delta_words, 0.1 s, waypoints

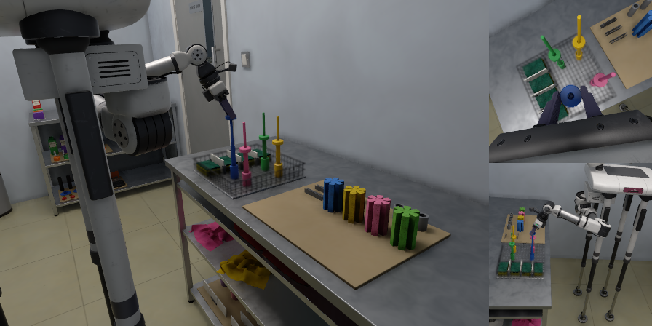R -59 223 1137, 43 89 12, 28 0 -96, 38. Base. Camera 471, -2 33 94, 100 5 0

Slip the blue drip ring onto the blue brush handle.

R down 14 away 1 cw 1 close 11 B500500500
